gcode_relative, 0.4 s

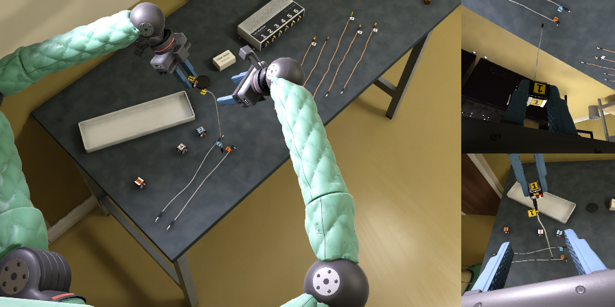R 713 422 419, -35 62 -70, 87 49 0, 68. L 655 538 377, 26 -43 -87, 85 52 0, 24. Camera 278 -306 1581, 25 42 -87, 85 -53 -2

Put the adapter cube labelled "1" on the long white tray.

T1 G91 G1 X23.3 Y-41.1 Z0.6 A0.0 B0.0 C0.3 S80.1
T2 G91 G1 X-12.6 Y50.0 Z0.2 A-0.2 B0.1 C5.7 S0.0
